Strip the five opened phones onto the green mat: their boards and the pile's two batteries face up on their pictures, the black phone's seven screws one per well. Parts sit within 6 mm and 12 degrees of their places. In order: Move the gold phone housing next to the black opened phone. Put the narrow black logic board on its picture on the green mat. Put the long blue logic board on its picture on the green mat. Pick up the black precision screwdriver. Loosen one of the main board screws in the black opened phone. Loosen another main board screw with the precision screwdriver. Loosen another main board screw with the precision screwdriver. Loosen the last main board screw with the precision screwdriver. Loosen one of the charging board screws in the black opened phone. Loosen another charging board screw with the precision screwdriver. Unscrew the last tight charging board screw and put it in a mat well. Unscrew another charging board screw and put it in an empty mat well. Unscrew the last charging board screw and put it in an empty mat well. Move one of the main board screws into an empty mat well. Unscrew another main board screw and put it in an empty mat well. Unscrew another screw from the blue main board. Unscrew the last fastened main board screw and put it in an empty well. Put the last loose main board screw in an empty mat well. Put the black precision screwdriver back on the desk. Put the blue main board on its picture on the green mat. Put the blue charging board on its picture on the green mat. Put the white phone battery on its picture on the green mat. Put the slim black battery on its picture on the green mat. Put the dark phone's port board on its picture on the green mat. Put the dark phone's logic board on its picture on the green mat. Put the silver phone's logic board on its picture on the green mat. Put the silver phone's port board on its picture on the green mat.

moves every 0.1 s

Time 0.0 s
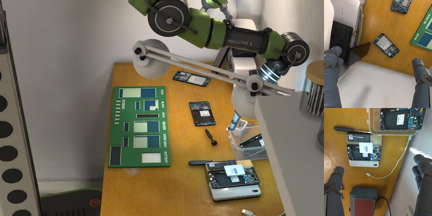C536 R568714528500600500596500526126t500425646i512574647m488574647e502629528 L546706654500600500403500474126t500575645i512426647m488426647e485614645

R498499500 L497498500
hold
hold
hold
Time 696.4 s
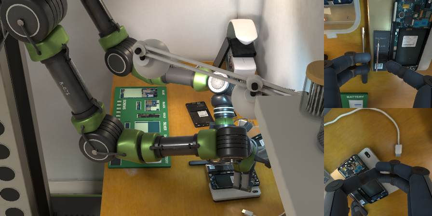C536 R561749500518598505457512411000t500495629i512505630m488505630e460710504 L545753532500600493503493400025t500521629i512480631m488479630e470702598

L499484501
L499480501
L499480501
L499487501
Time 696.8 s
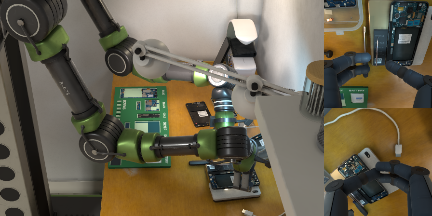C536 R561748500518598505457512411000t500495629i512505630m488505630e460710504 L545747532500600493503493400025t500521629i512480631m488479630e470702597

hold
hold
hold
hold
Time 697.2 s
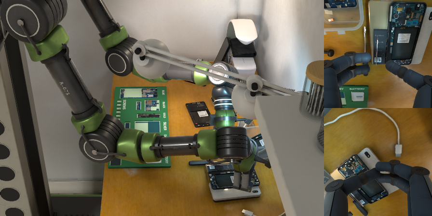C536 R561749500518598505457512411000t500495629i512505630m488505630e460710504 L545747532500600493503493400025t500521629i512480631m488479630e470701597

hold
hold
hold
L499504501
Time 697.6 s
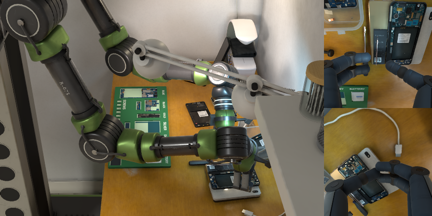C536 R561748500518598505457512411000t500495629i512505630m488505630e460710504 L545747532500600493503493400025t500521629i512480631m488479630e470701597

L499509501
L499513501
L499512501
hold
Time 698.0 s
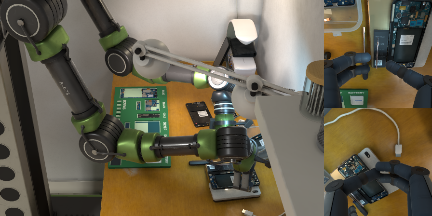C536 R561749500518598505457512411000t500495629i512505630m488505630e460710504 L545751532500600493503493400025t500521629i512480631m488479630e470702597

L499503501
hold
hold
hold
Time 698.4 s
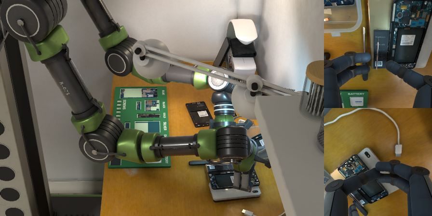C536 R561748500518598505457512411000t500495629i512505630m488505630e460710504 L545751532500600493503493400025t500521629i512480631m488479630e470702598

hold
hold
hold
hold
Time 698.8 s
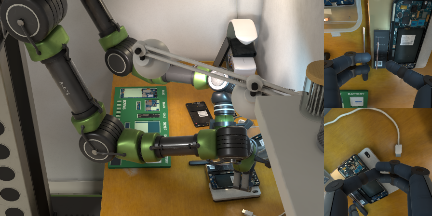C536 R561749500518598505457512411000t500495629i512505630m488505630e460710504 L545751532500600493503493400025t500521629i512480631m488479630e470702598

hold
hold
L499506499500499500500
L499513498
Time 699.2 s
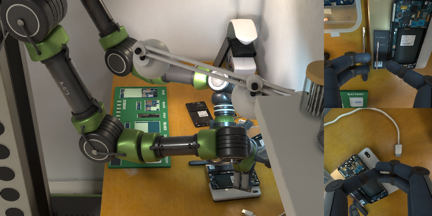C536 R560748500518598505457512411000t500495629i512505630m488505630e460710504 L545752532500600493504493400025t500521629i512480631m488479630e470702597

L499518497500498499500
L499519497
L499515498
L499511499500499500500
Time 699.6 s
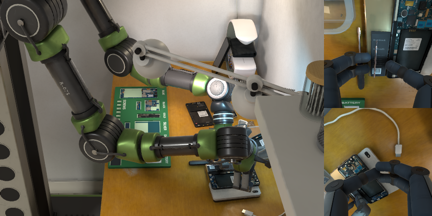C536 R561749500518598505457512411000t500495629i512505630m488505630e460710504 L545758531501600493505493400025t500521629i512480631m488479630e470702597

L499507500
L499506501
L499505501
L498505502500500500500t500502501
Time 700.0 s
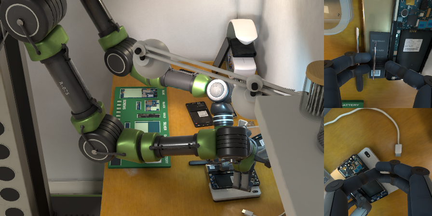C536 R560748500518598505457512411000t500495629i512505630m488505630e460710504 L545759530501600492506492400024t500520628i512480631m488479630e470701597

L498504502t500502502
hold
Lt500503503
hold
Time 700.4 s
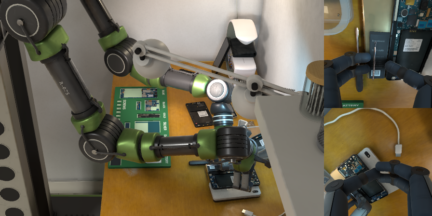C536 R560748500518598505457512411000t500495629i512505630m488505630e460710504 L545759530501600492506492400024t500520628i512480631m488479630e470702597

hold
L498503502t500504503
L498502502
Lt500504503
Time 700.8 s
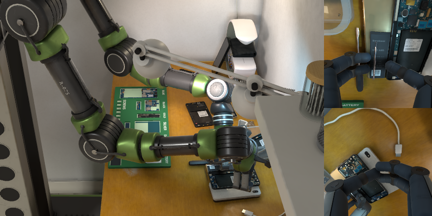C536 R560748500518598505457512411000t500495629i512505630m488505630e460710504 L545759530501600492506492400024t500521629i512480631m488479630e470702597

L498502501t500504503
Lt500504503
Lt500504503
hold
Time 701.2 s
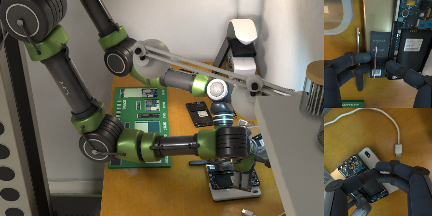C536 R560748500518598505457512411000t500495629i512505630m488505630e460710504 L545759530501600492506492400025t500521629i512480631m488479630e470702597

hold
hold
L498502501
L498501501
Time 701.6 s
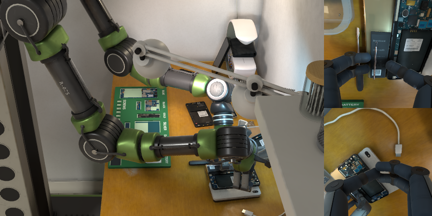C536 R560748500518598505457512411000t500495629i512505630m488505630e460710504 L545759530501600492506492400025t500522630i512480631m488479630e470702597

hold
hold
L499501501
hold
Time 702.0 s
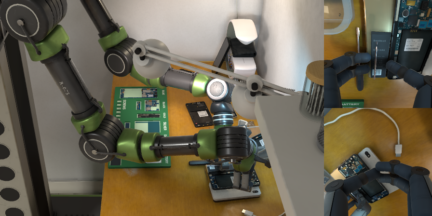C536 R560748500518598505457512411000t500495629i512505630m488505630e460710504 L545759530501600492506492400026t500522630i512480631m488479630e470702597

Lt500495500i500505500m500505500
Lt500494499
Lt500494499i500505500m500505500
Lt500497499i500501500m500501500
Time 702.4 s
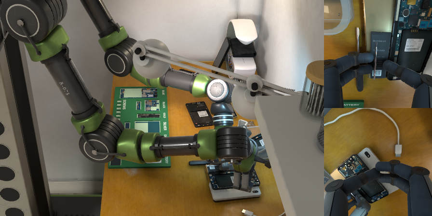C536 R561749500518598505457512411000t500495629i512505630m488505630e460710504 L545759530501600493506493400015t500517630i512485631m488484630e470702597

Lt500496498i500503499m500503499
Lt500499500i500501500m500501500
hold
hold
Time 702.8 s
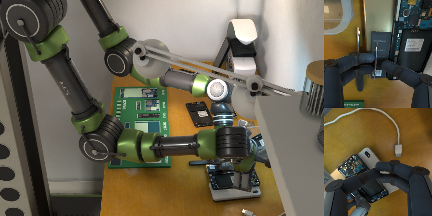C536 R560748500518598505457512411000t500495629i512505630m488505630e460710504 L545759530501600493506493400013t500515629i512486630m488485630e470702597

hold
hold
Lt500506500i500494500m500494500
hold
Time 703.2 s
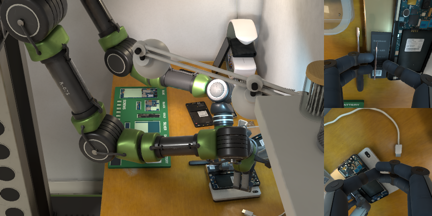C536 R561748500518598505457512411000t500495629i512505630m488505630e460710504 L545759530501600493506493400019t500518629i512483631m488483630e470702597

Lt500505500
hold
L499498501
L499496501
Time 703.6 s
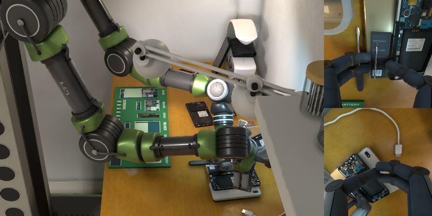C536 R561748500518598505457512411000t500495629i512505630m488505630e460710504 L545759530501600493506493400025t500521629i512480631m488479630e470702597

L499493501
L499488501
L499484501
L499479501
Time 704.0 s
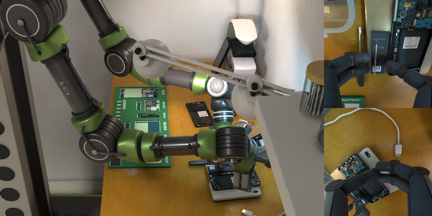C536 R561748500518598505457512411000t500495629i512505630m488505630e460710504 L545755530501600493506493400025t500522629i512480631m488479630e470702597

L499481501
L499487501
hold
hold
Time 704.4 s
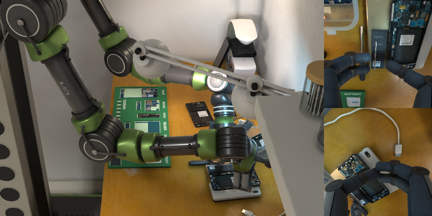C536 R560748500518598505457512411000t500495629i512505630m488505630e460710504 L545751531501600493506493400025t500522629i512480631m488479630e470702597

hold
hold
hold
hold
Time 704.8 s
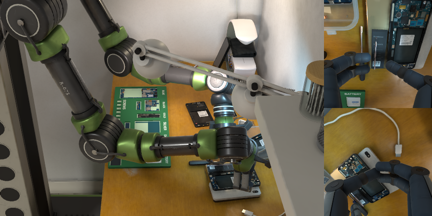C536 R561748500518598505457512411000t500495629i512505630m488505630e460710504 L545751531501600493506493400025t500522629i512480631m488479630e470702597

hold
hold
hold
hold
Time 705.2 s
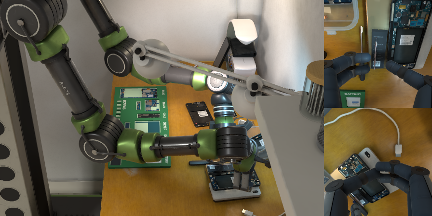C536 R561748500518598505457512411000t500495629i512505630m488505630e460710504 L545751530501600493506493400025t500522629i512480631m488479630e470702597

L499506500500499500500
L499513500500497500500
L499518500500496500500
L499518501500496500500
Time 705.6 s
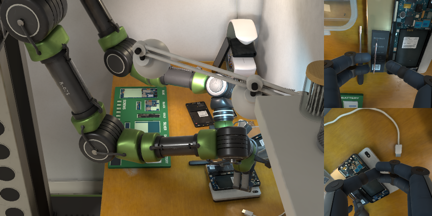C536 R561749500518598505457512411000t500495629i512505630m488505630e460710504 L545756530501600493509493401025t500522629i512480631m488479630e469702597

L499515501
L499511501
L499508501
L499505501
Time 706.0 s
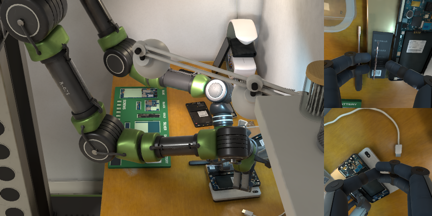C536 R560748500518598505457512411000t500495629i512505630m488505630e460710504 L545760530501600493510493401024t500521629i512480631m488479630e469702597

L499504501
hold
hold
Lt500502502
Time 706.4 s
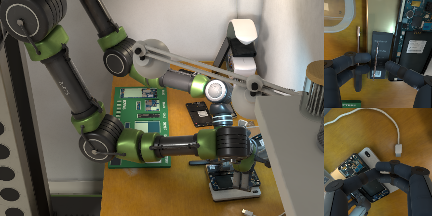C536 R560748500518598505457512411000t500495629i512505630m488505630e460710504 L545760530501600492510492401024t500520628i512480631m488479630e469702597

hold
Lt500503502
hold
Lt500502502i500501500m500501500
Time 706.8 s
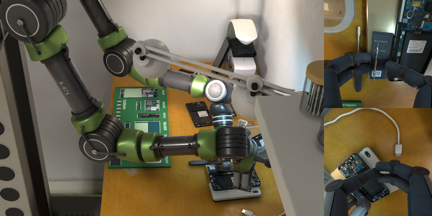C536 R560748500518598505457512411000t500495629i512505630m488505630e460710504 L545760530501600492510492401024t500521628i512480631m488479630e469702597

Lt500497501i500505500m500505500
hold
Lt500496501i500504500m500505500
Lt500500501i500501499m500500499
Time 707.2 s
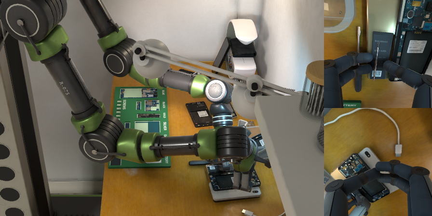C536 R560748500518598505457512411000t500495629i512505630m488505630e460710504 L545760530501600492510492401017t500517629i512483631m488483631e469702597

Lt500499499i500502498m500501498
hold
Lt500497499i500504499m500504499
L499501501500500500500i500504499
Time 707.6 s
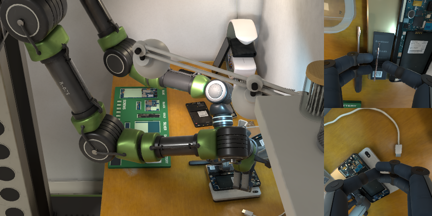C536 R561748500518598505457512411000t500495629i512505630m488505630e460710504 L545760530501600493510493401014t500515627i512484630m488484629e469702597

Lt500497500i500504499
Lt500498500i500504499m500503500
Lt500497500i500504499m500504499
Li500504499
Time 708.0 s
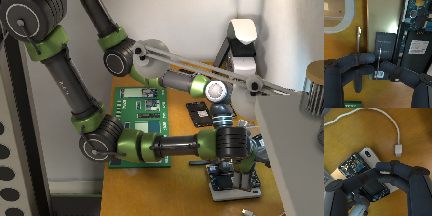C536 R560748500518598505457512411000t500495629i512505630m488505630e460710504 L545760530501600492511492401008t500512626i512487629m488487629e469702597

hold
Lt500500501i500502500m500502500
Lt500502501i500501500m500500501
Lt500505503i500497501m500497501
